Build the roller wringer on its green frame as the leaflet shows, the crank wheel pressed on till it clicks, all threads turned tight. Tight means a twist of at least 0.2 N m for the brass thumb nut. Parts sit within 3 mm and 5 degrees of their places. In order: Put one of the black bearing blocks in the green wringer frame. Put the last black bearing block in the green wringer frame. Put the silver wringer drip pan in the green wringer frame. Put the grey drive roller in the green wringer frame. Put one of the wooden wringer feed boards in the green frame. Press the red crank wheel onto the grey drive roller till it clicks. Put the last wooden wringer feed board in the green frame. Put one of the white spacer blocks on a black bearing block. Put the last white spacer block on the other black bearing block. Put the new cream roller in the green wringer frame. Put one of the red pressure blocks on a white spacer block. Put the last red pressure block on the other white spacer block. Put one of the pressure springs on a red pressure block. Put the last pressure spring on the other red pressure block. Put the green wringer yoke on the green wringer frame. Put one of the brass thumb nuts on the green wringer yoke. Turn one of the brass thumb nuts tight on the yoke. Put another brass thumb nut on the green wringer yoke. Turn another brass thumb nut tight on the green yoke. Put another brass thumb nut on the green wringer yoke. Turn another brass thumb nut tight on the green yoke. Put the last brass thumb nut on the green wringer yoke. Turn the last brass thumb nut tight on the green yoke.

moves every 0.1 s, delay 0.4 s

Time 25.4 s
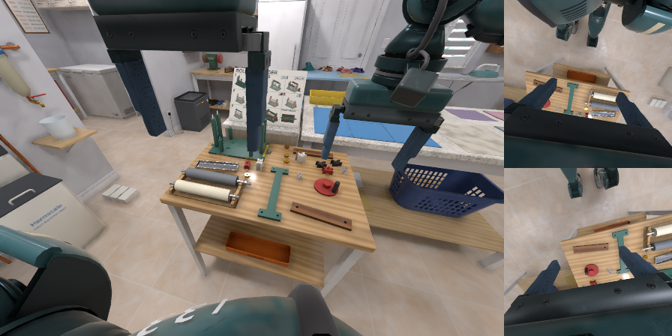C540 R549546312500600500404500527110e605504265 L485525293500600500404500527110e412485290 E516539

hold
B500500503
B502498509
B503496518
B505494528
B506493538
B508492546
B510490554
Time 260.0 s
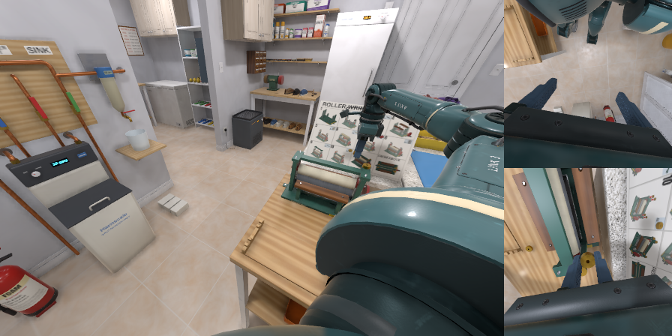C535 R595582393500600499540501592024e598543321 L439528253500600500422500437110e399487192 E461534

R449499522501480499500
R449499522501480500500
R456501518500483500500
R466505514500486500500
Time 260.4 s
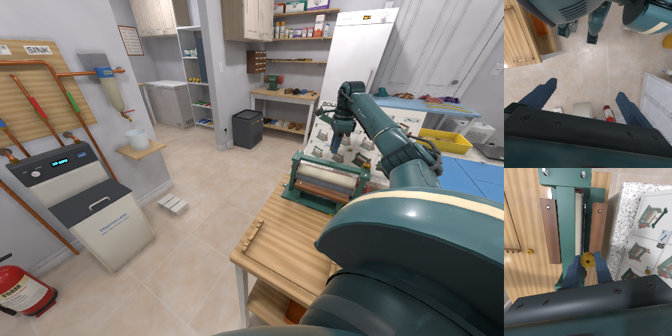C535 R574581402499600499513501599024e581554334 L439528253500600500422500437110e399487192 E461534

R480508509500491500500
R492509504
R499508501
R500505500
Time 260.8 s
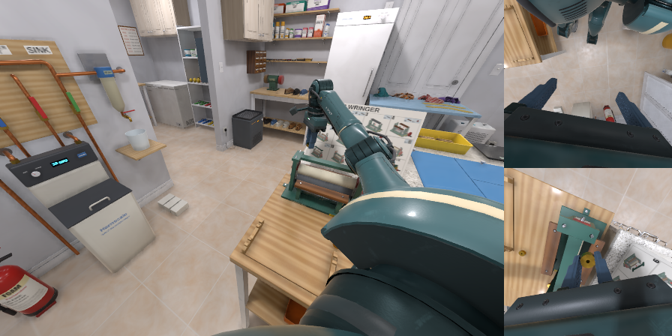C535 R555581410500600499486501599024e566553341 L439528253500600500422500437110e399487192 E461534

R500502500
hold
hold
hold
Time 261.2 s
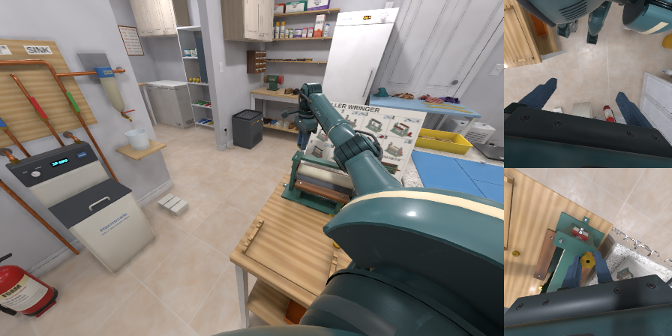C535 R551585411500600499481501598024e564554341 L439528253500600500422500437110e399487192 E461534

hold
R500501499
R500503499
R499504500501500501500
R499505500
R500506500
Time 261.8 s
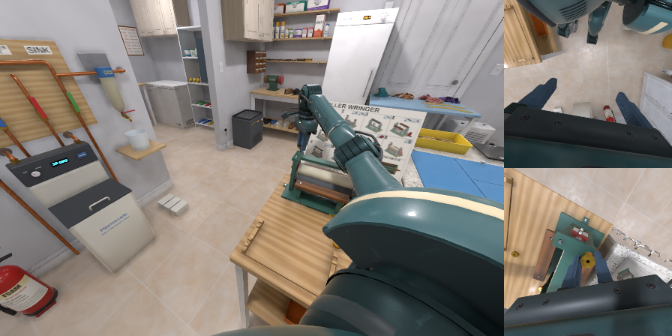C535 R551585411500600499481501598024e565554341 L439528253500600500422500437110e399487192 E461534

R500506500
R500499500
hold
hold
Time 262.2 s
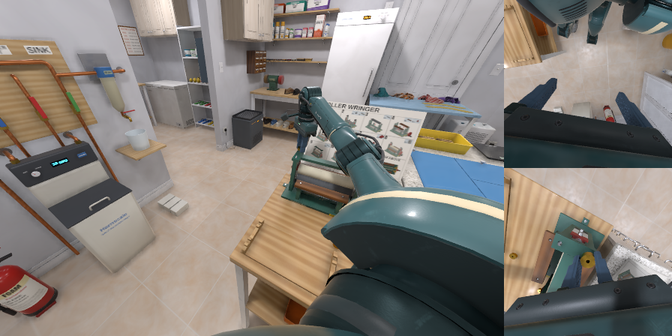C535 R551587411499600501481499598024e566556341 L439528253500600500422500437110e399487192 E461534

hold
hold
hold
R499498500
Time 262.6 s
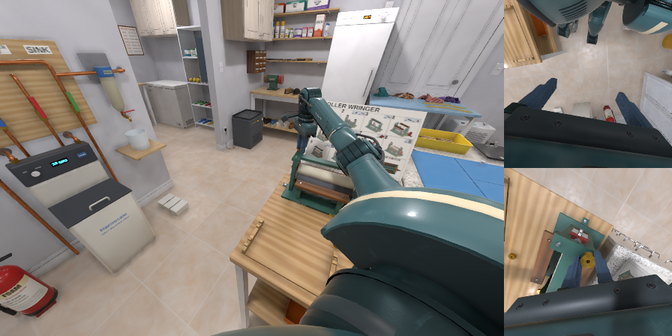C535 R551588411499600500481500598024e566556341 L439528253500600499422500437110e399487192 E461534

R499495499500499500500
R500495499
hold
hold
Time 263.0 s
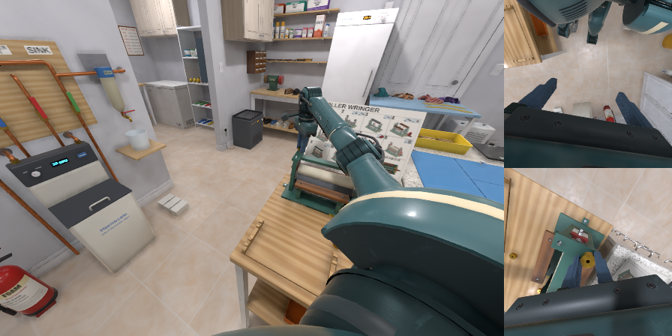C535 R551587411499600500481500598024e565555341 L439528253500600500422500437110e399487192 E461534

hold
hold
hold
hold
hold
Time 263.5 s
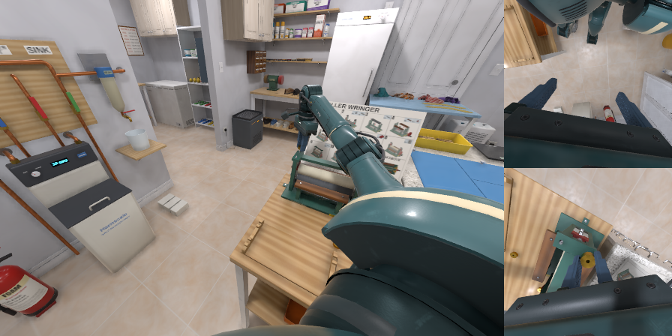C535 R551585411499600500480499598024e566555341 L439528253500600500422500437110e399487192 E461534

hold
R499501500
R499503500
R500505501
R500506501
R500506500
R500505500
R500500500
R499500500
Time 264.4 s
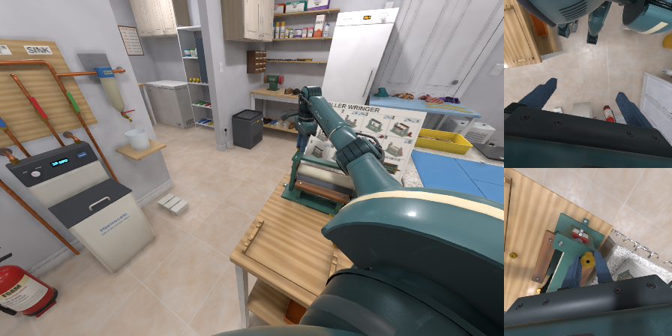C535 R551587411499600500480499598024e566555341 L439528253500600500422500437110e399487192 E461534

hold
hold
hold
hold
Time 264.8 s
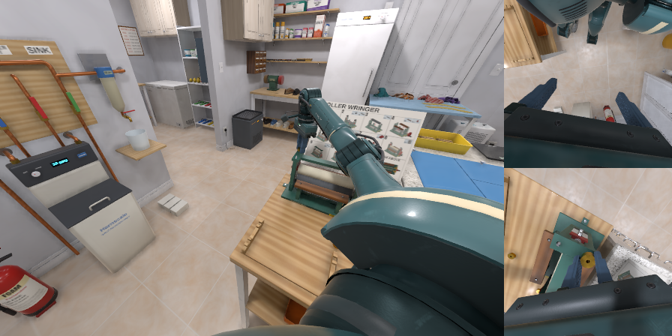C535 R551588412499600500480500598024e566556341 L439528253500600500422500437110e399487192 E461534

R499500500500523500500
R499500499500545500500
R499500500500554500500
R499500500500555501500
R499500500500556501500
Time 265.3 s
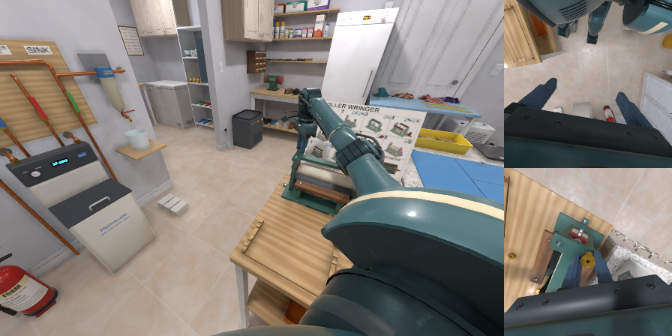C535 R551588411500600500492500600024e565556341 L439528253500600500422500437110e399487192 E461534

R499500500500556501500
R499501500500555501500
R499501500500554501500e502499500
R499500500500555501500
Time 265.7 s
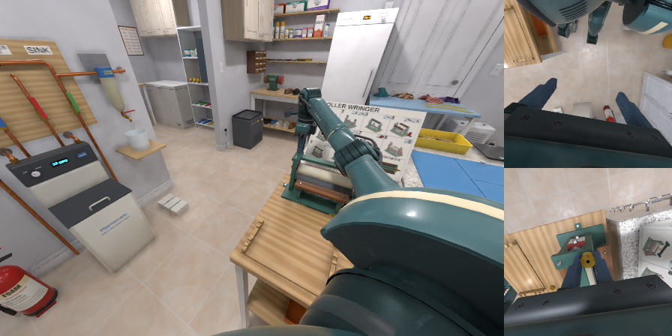C535 R551588411499600500565500576024e564557341 L439528253500600500422500437110e399487192 E461534

R499500500500556501500
R499500500501555501500e502501500
R499500500501555501500
R499500500500555501500
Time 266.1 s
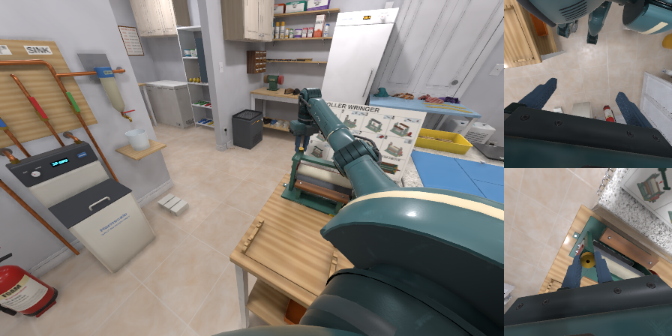C535 R551588411499600500600501506024e564557341 L439528253500600500422500437110e399487192 E461534

R499500500500556501500e501499500
R499500500500555501500
R499500500500554501500
R499500500501555501500e502500500
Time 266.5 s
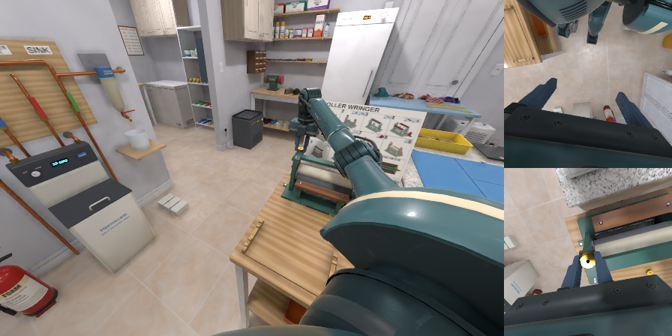C535 R551588411499600501574501432024e564557341 L439528253500600500422500437110e399487192 E461534

R499500500501555501500
R500500500501555501500
R500500500501555501500
R500500500501555500500
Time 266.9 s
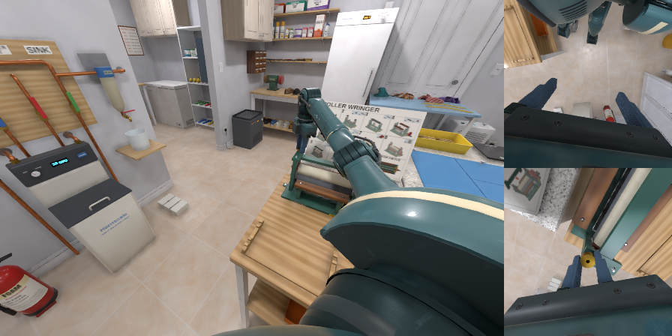C535 R551588411500600500502500400024e564557341 L439528253500600500422500437110e399487192 E461534

R500500500500552500500
R500500499500533500500
hold
R500500499500502500500
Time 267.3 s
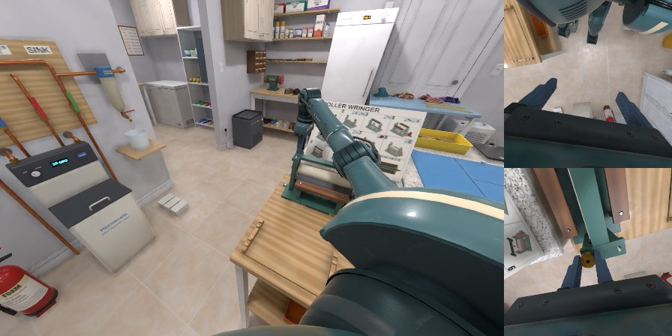C535 R551588411500600501430500429024e564558341 L439528253500600500422500437110e399487192 E461534

hold
hold
R500500500500500500500
hold
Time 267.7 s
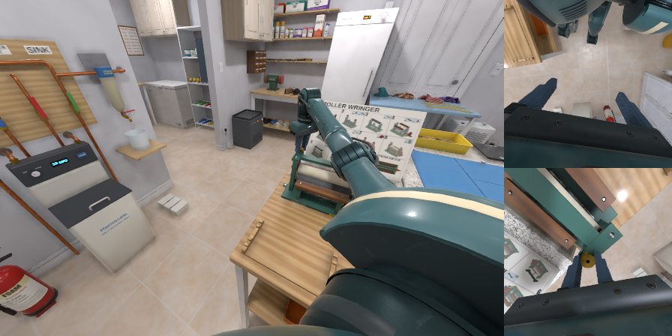C535 R551588411500600500412500453024e563558341 L439528253500600500422500437110e399487192 E461534

hold
hold
R500500500500500500510
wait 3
R500500500500498500500
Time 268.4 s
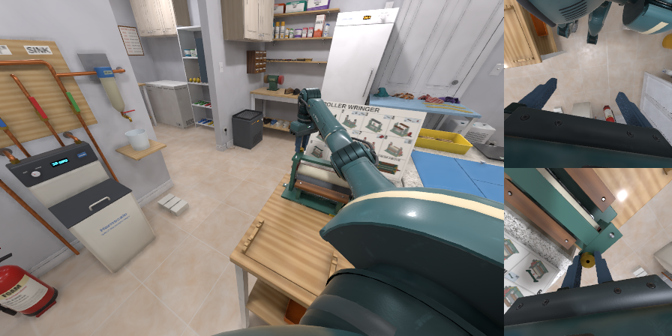C535 R551588412500600500412500453030e563558341 L439528253500600500422500437110e399487192 E461534

R500500500500481500500
R500500499500459500500
R500500499500447500500
R500500500500444500500
R500500501500444500500
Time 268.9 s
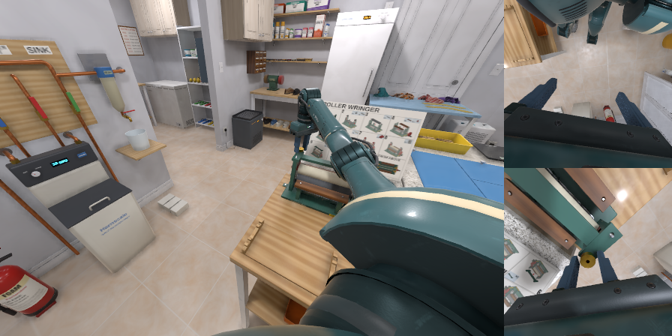C535 R551588412500600500414500450034e563558341 L439528253500600500422500437110e399487192 E461534

R500500500500444500500
R500500500500444500500
R500500500500444500500
R500500500500444500500
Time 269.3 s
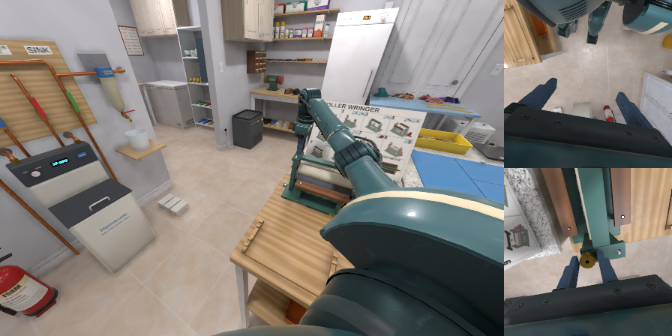C535 R551588411499600501473500404034e565556341 L439528253500600500422500437110e399487192 E461534

R500500500500444500500
R500500500500444500500
R500500500500444499500
R500500500500443500500
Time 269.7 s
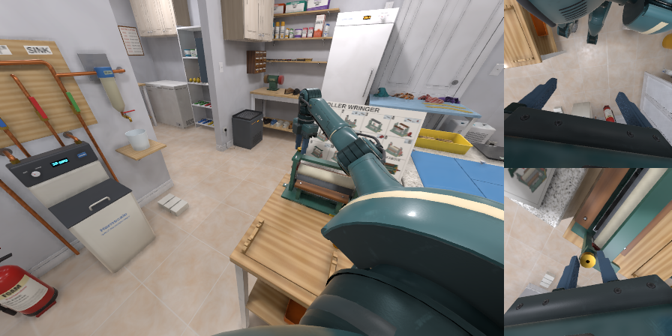C535 R551588411499600500552501414034e567555341 L439528253500600500422500437110e399487192 E461534

R500500500500444500500e499500501
R500500500500443500500
R499500500500443500500
R500500500500443500500
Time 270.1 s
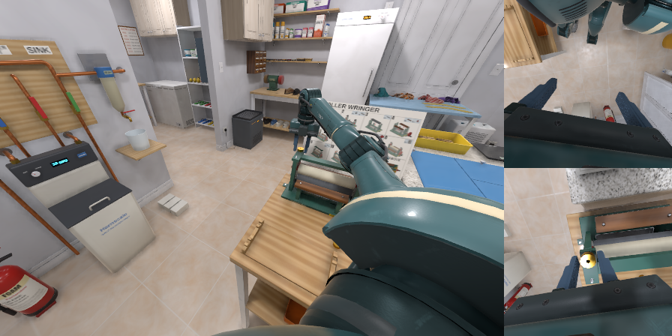C535 R551588411499600500598501479034e567553341 L439528253500600500422500437110e399487192 E461534

R500500500500444500500
R500500500500443500500
R500500500500444500500
R500500500500444500500
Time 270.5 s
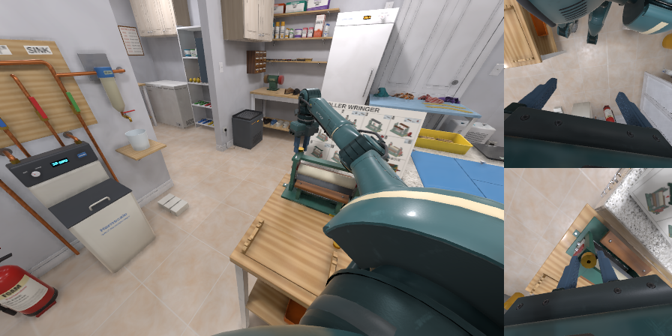C535 R550588411499600500581501558034e568553341 L439528253500600500422500437110e399487192 E461534

R500499500500444500500
R501499500500444500500
R501500500500443500500
R500500500500444500500
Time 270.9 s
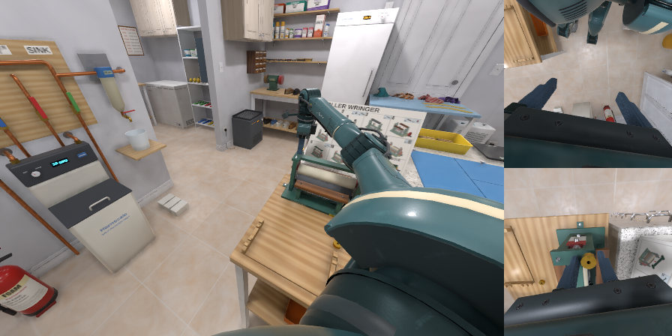C535 R551588411499600500512500599034e568551340 L439528253500600500422500437110e399487192 E461534

R499500500500444500500
R499500500500443500500
R500500500500445499500
R500500500500462499500
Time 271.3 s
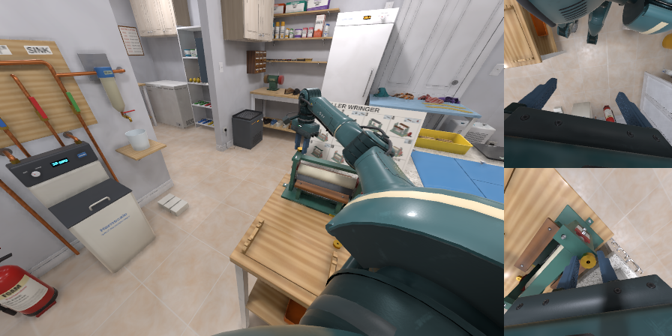C535 R551588411499600500436500577034e569550340 L439528253500600500422500437110e399487192 E461534

R500500500500485500500
hold
R500500500500500500500
R500500500500500500486
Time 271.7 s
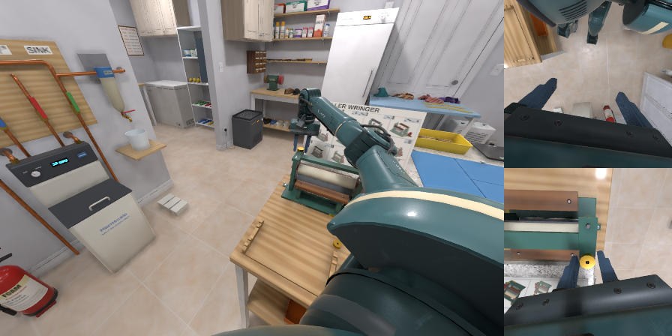C535 R551588411500600500400500508034e570550340 L439528253500600500422500437110e399487192 E461534

hold
hold
hold
R499500500500501500500
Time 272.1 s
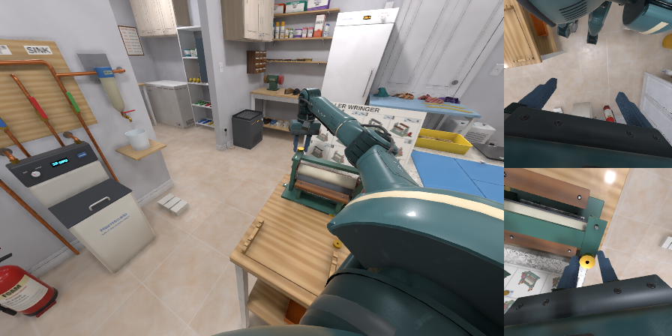C535 R551588411500600500400500502034e570550340 L439528253500600500422500437110e399487192 E461534

R499500500500518500492
R499500500500541501500
R499500500500554501500
R499500500500556500500
R499500500500557500500e496505501
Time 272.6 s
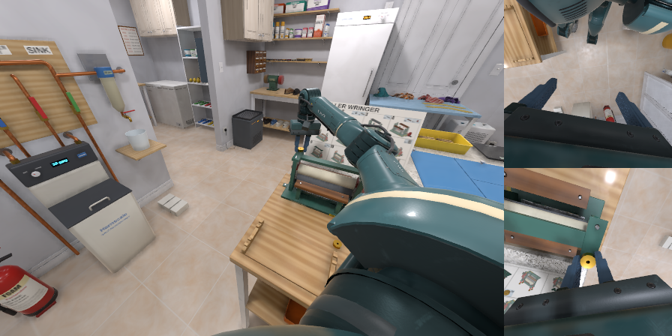C535 R551588411500600500400500505026e570550340 L439528253500600500422500437110e399487192 E461534

R499500500500556501500
R500500500500556501500
R500501500500557500500
R500500500500557500500
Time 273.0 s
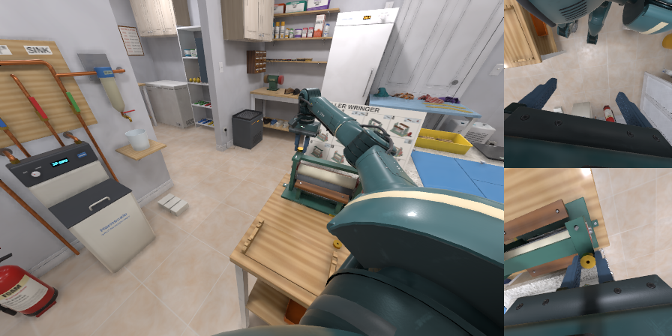C535 R551588411500600500431500573026e569551340 L439528253500600500422500437110e399487192 E461534

R500500500500558500500
R500500499500558500500
R500500499500557500500
R499500499500557500500
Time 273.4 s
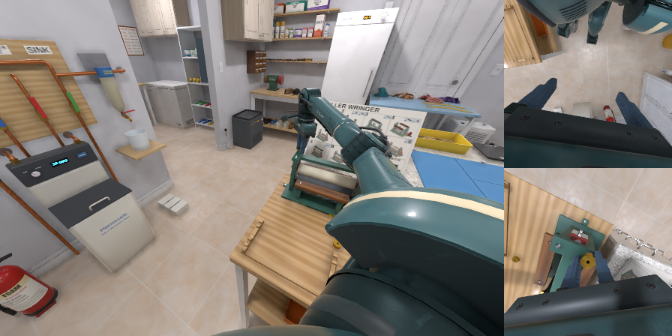C535 R551588411499600499506501600026e568551341 L439528253500600500422500437110e399487192 E461534

R499501499500557500500
R499500499500556500500
R499500499500556500500
R499500499500557500500
